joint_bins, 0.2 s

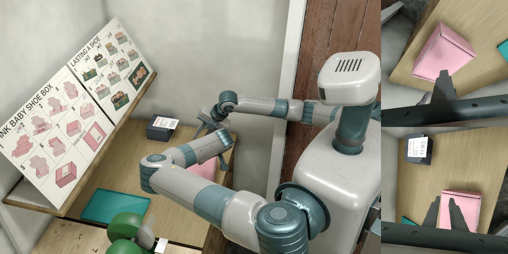R joints 46 39 -49 97 46 -74 -72, 726 -247 1036, 47 17 -87, -78 -37 -50, 24. L joints 77 0 -106 90 41 -71 88, 639 -153 1020, 53 -15 -83, 28 96 0, 0. Torso joints 926. Base. Camera -138 740 2159, 53 -57 -63, -75 -66 -4

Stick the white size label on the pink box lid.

117 126 134 117 104 163 134 48 134 121 137 103 148 133 106 0 128 128 128 128
